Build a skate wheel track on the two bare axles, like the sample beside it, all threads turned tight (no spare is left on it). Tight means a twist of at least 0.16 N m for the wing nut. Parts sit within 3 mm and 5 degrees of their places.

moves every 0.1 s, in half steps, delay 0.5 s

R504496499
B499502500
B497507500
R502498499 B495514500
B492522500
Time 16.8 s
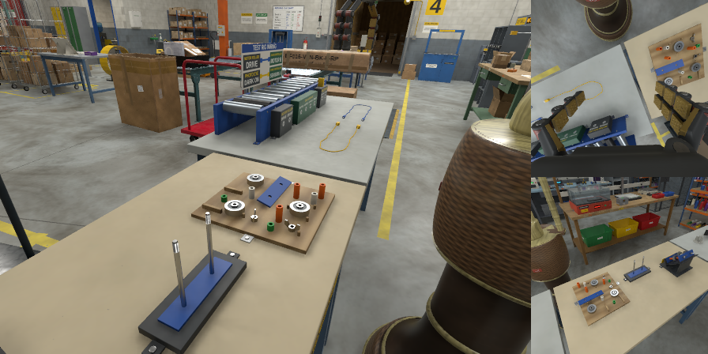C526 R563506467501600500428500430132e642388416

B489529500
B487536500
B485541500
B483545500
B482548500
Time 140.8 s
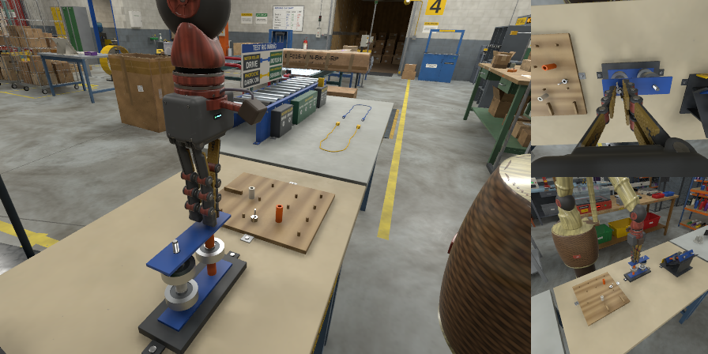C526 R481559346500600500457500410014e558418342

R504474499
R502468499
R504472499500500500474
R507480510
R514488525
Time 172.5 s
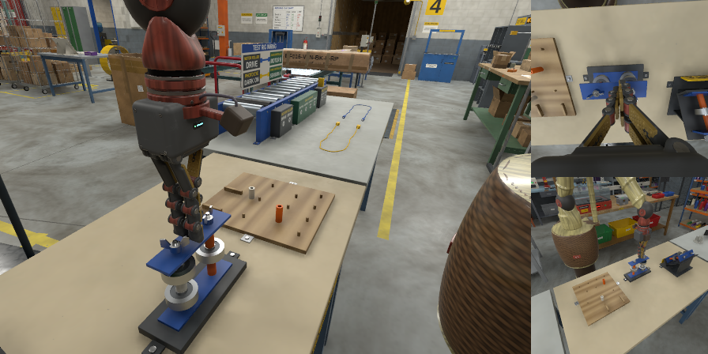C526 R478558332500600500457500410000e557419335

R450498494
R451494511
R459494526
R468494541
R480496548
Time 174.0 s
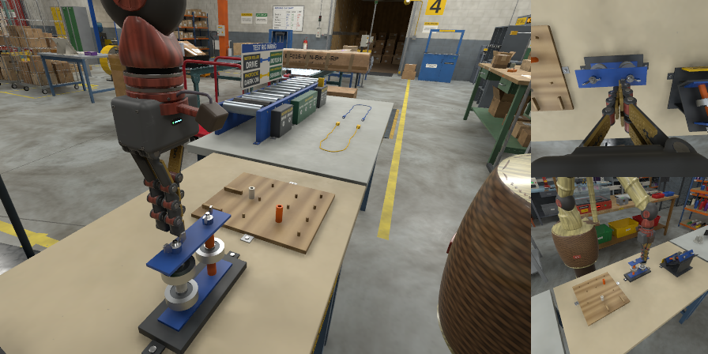C526 R473558335499600500457500410000e555421336

R479498457
R464498465
R454496481
R452496499
R453494518
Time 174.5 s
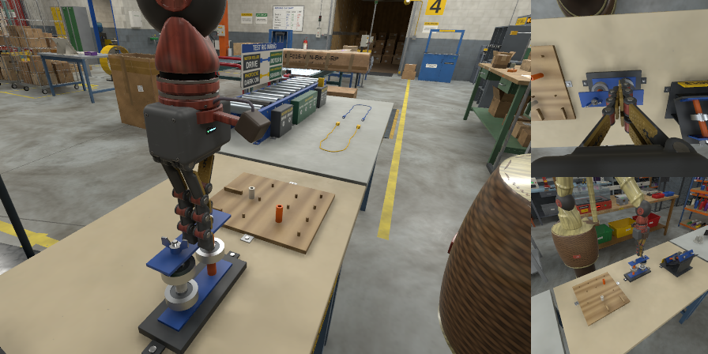C526 R481558328499600501457500410000e559417333

R461494528
R474494526
R489496518
R500496508
R503496503
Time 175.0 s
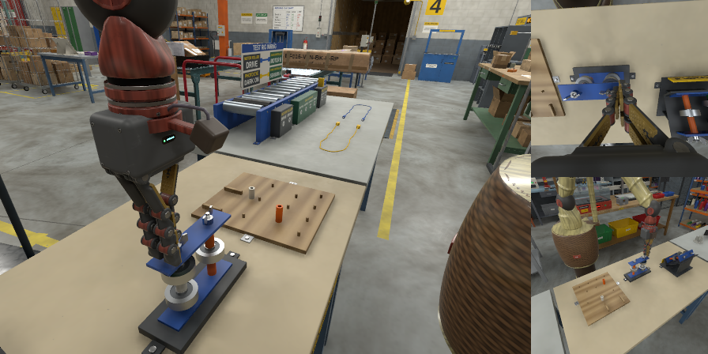C526 R470559323501600501457501410000e552423331

hold
hold
R504486501
R506476502500500500530
R514472502500498500500
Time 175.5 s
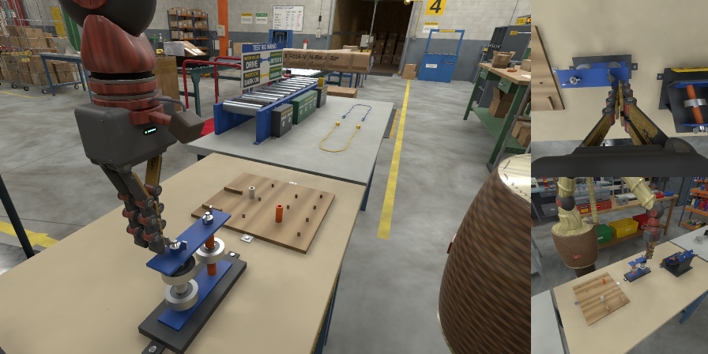C526 R466559327500600500457500410000e550425332

R524478503500496500500
R530488504500494500500
R532496505500494500500
R526508503500494500500
R518520501
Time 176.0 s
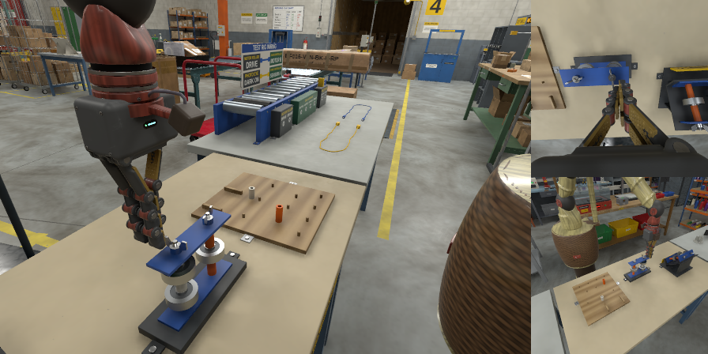C526 R466556328500600500457500410000e551424333

R508524500
R504522499500500500479
R502510501
R504502501
hold
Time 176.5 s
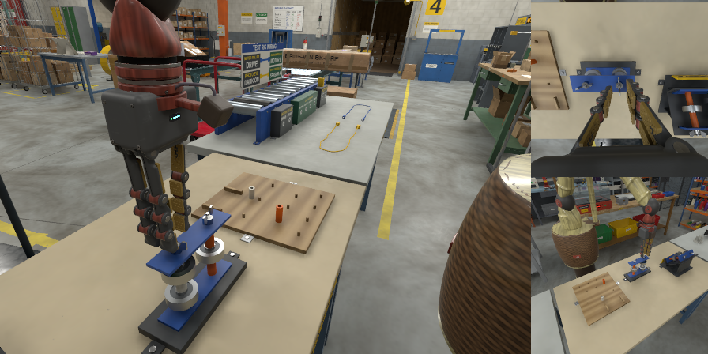C526 R472556329500600500461500408030e555420333

R504498499
hold
hold
hold
hold
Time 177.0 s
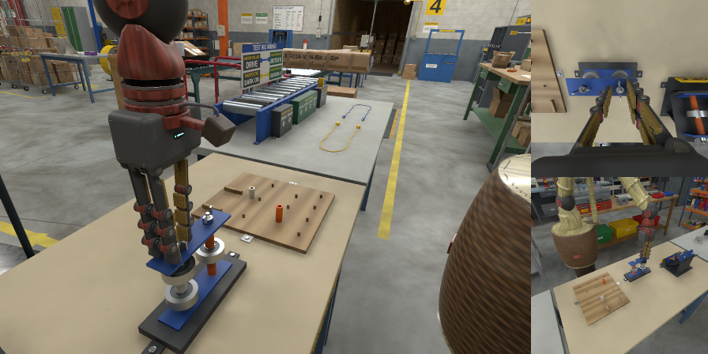C526 R473560329500600500462500408026e554422333

R504496501500540500494
R504496501500578500500
R504496501500600500500
R504496499498602501500
R504496499498602501504
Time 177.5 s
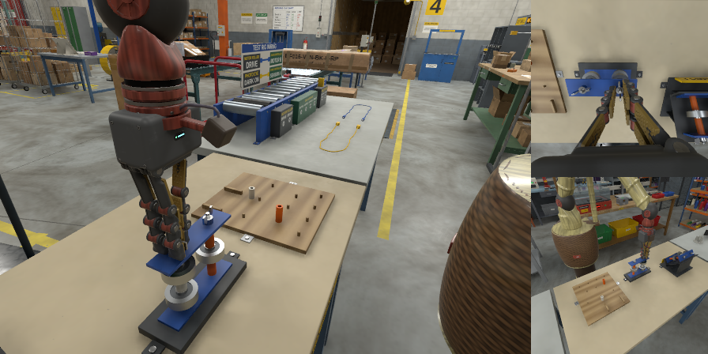C526 R473560329500600500461500408014e554422333

R504496499499602502500
R504496499500602500500
R504496499500602500500
R504496499498602499500
R504496499498600501500
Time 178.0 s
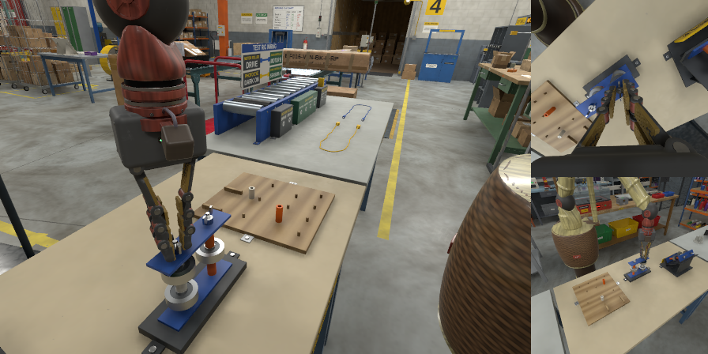C526 R473560329500600500411500455013e554422333

R504496499499590502500
R504496499500578500500
R504496499500562500500
R504496499500550500500
R504496499500538500500
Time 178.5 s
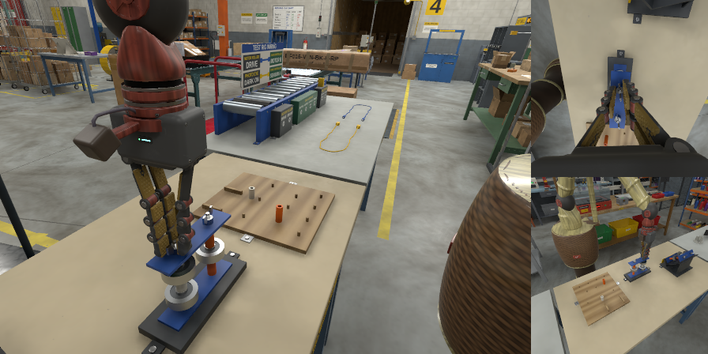C526 R473560328500600500409500541014e554422333

R504496499500530500500
hold
R506496500500508500500
R506496500500504500490
hold
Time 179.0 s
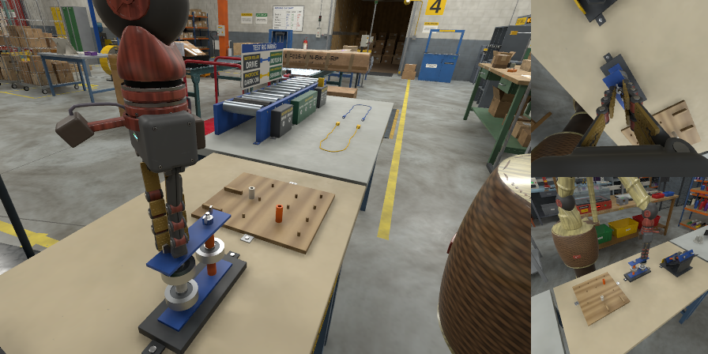C526 R473560328500600500446500584013e554422333

hold
hold
hold
hold
hold
R506496500500502500517
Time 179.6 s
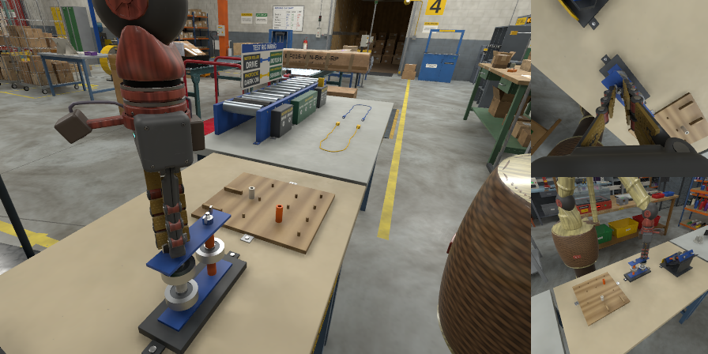C526 R473560328500600500454500589015e554422333

hold
hold
hold
hold
hold
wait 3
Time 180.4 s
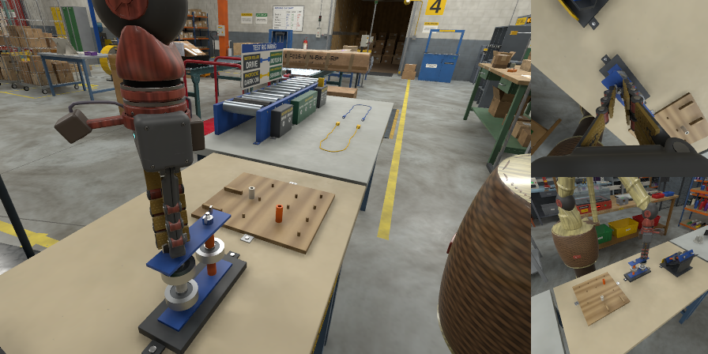C526 R473560328500600500454500589015e554422333

hold
Re488500497
hold
hold
R502496499
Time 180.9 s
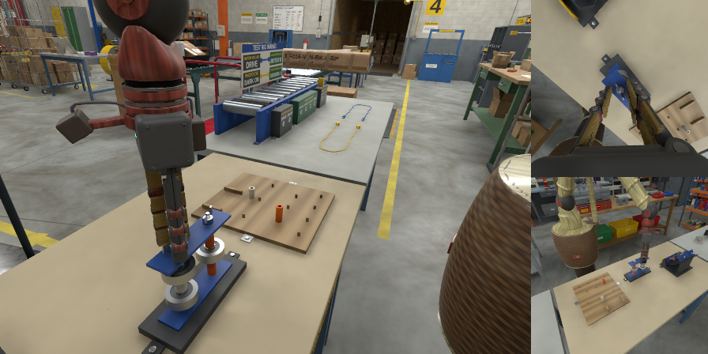C526 R473560328500600500455500589032e554422333

R502490499
R502478499
R504458501499500502528
R504438501
R504422501
